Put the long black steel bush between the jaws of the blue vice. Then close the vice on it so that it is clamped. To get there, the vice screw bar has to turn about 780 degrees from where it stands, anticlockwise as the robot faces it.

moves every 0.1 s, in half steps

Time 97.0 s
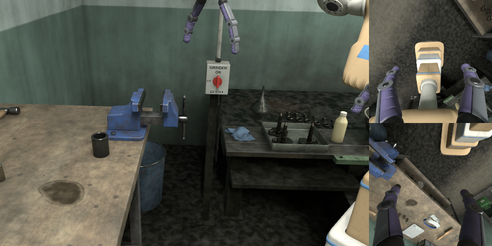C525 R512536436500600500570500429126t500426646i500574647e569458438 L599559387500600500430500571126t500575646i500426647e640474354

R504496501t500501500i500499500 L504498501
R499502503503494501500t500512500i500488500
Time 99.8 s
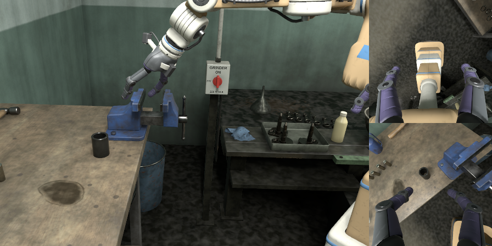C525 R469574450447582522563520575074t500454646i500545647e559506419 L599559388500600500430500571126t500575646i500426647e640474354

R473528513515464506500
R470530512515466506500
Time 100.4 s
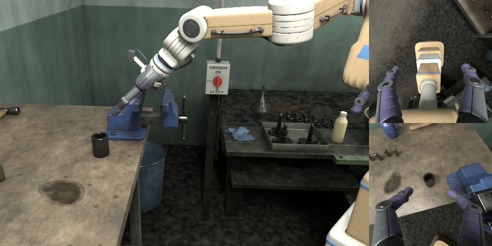C525 R457586453435576511525508596074t500454646i500545647e554520424 L599559388500600500430500571126t500575646i500426647e640474354

R469540508513466506500
R470538506511468507500
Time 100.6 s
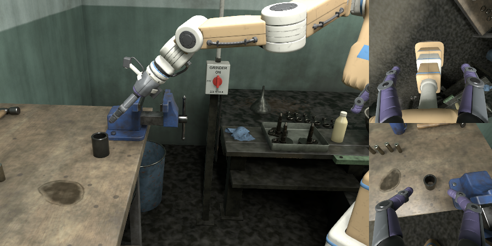C525 R454590453433574506513504599074t500454646i500545647e552525427 L599559388500600500430500571126t500575646i500426647e640474354

R474534504511474507500e479534532
R484522503508482504500e485520524
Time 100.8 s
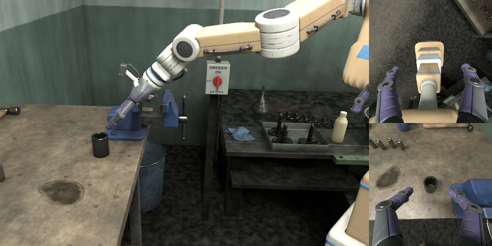C525 R451594454431572503504500600074t500454646i500545647e550528430 L599559388500600500430500571126t500575646i500426647e640474354

Re492508513
hold
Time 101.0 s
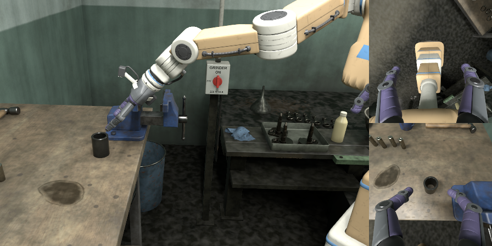C525 R450595454431572502502500600074t500454646i500545647e549529432 L599559388500600500430500571126t500575646i500426647e640474354

hold
hold
hold
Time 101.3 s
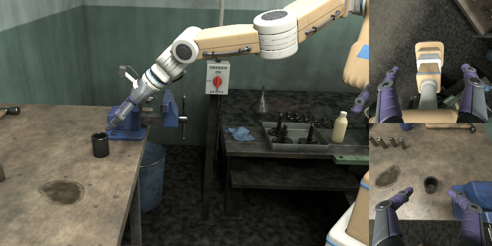C525 R450595454431572502502500600074t500454646i500545647e549529432 L599559387500600500430500571126t500575646i500426647e640474354

hold
R504494501
R506492500
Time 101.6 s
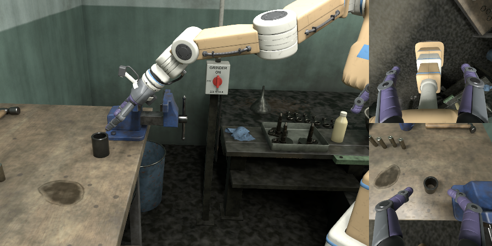C525 R450595454431572502503500600074t500454646i500545647e549529432 L599559388501600500430500571126t500575646i500426647e640474354

hold
R504494501
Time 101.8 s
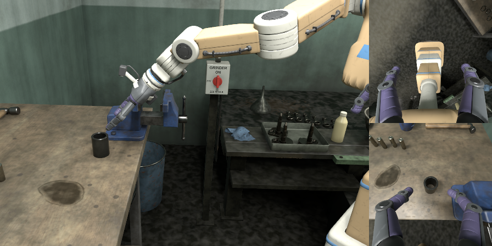C525 R451594454431572502503500600074t500454646i500545647e550529431 L599559388500600500430500571126t500575646i500426647e640474354

hold
R503498501t500503500i500496500
R492514501t500506500i500491500
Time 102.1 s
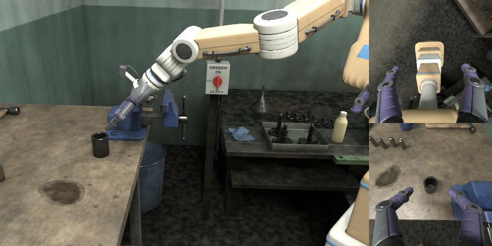C525 R450594454431572502503500600073t500455646i500544647e550529431 L599559388500600500430500571126t500575646i500426647e640474354

R477536501t500502500i500498500
R467550502t500508499i500488499
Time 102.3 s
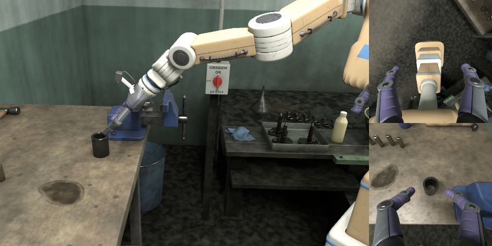C525 R447600454431572502503500600065t500458646i500539647e547531435 L599559387500600500430500571126t500575646i500426647e640474354

R465552501t500503500i500496500
R471544501t500512500i500488500
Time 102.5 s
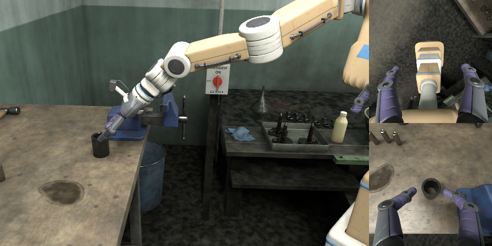C525 R443606454431573502503500600055t500462646i500534646e544534441 L599559388500600500430500571126t500575646i500426647e640474354

R479532501t500512500i500495500
R490518501i500495500
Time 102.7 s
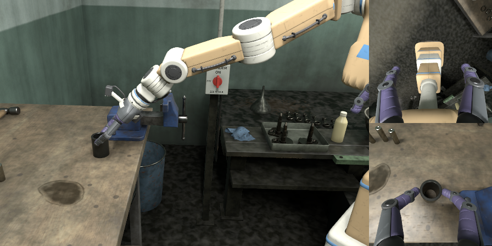C525 R440609454431572502503500600044t500470646i500531647e541536447 L599559388500600500430500571126t500575646i500426647e640474354

Ri500501500
Rt500508498i500485497 L504498499
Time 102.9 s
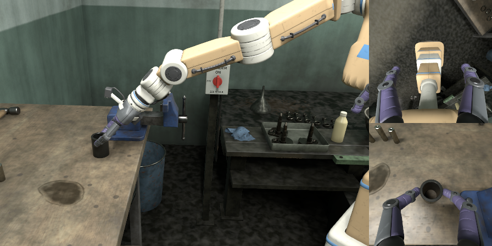C525 R440610454431572502503500600045t500471646i500532647e541536449 L600559388500600500430500571126t500575646i500426647e640474354

Rt500520494i500467489
Rt500530487i500453478
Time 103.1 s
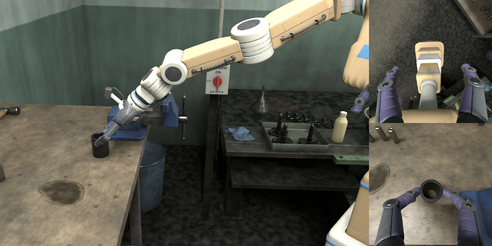C525 R440610454431572502503500600041t500472646i500530646e541537449 L599559387500600500430500571126t500575646i500426647e640474354

hold
Rt500531487i500455478
Ri500456479
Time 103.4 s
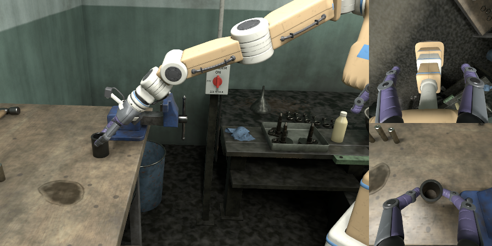C525 R440610454431572502503500600040t500473646i500530646e541537449 L599559387500600500430500571126t500575646i500426647e640474354

R506492500t500529488
R506470500
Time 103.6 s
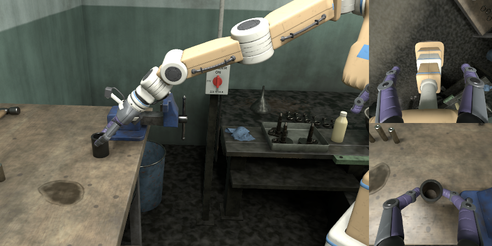C525 R440610454431572502503500600040t500473646i500530646e541537449 L599559387501600500430500571126t500575646i500426647e640474354

R504440501
R504408501
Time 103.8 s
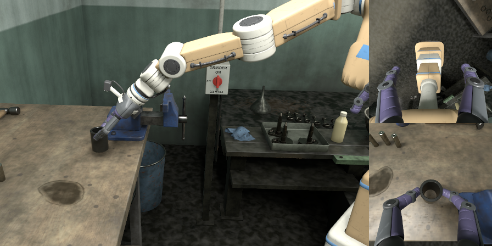C525 R440603454431572502503500600040t500473646i500530646e541534445 L599559388501600500430500571126t500575646i500426647e640474354

R509388501501500502500
R513384506
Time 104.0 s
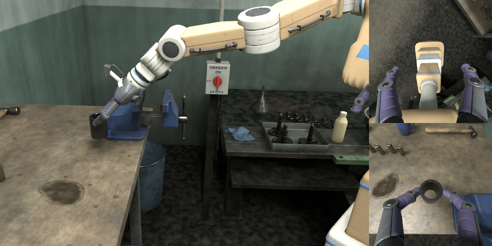C525 R441591454430572502502500600040t500473646i500530646e542529440 L599559387501600500430500571126t500575646i500426647e640474354

R518388515e497440478
R532404540e502450480
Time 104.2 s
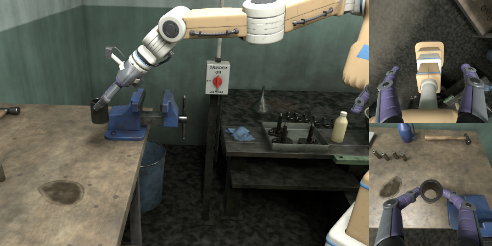C525 R442580456430572501502500600040t500473646i500530646e543523437 L599559387501600500430500571126t500575646i500426647e640474354

R552430561e508468480
R565460575
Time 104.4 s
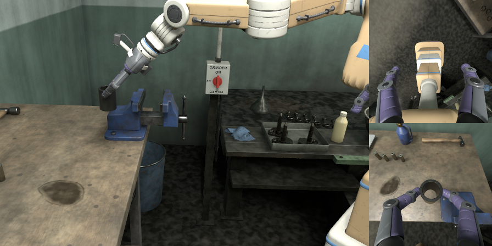C525 R448575463430572502502500600040t500473646i500530646e544519434 L599559388501600500430500571126t500575646i500426647e640474354

R572480584
R572496586500498500500
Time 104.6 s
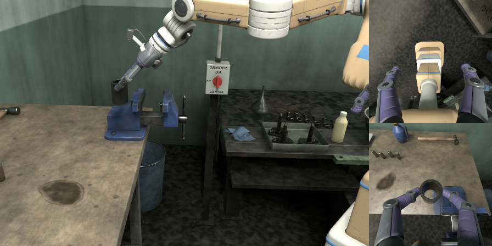C525 R455574472430571501502500600040t500473646i500530646e545519433 L599559388501600500430500571126t500575646i500426647e640474354

R574500589
R574500589
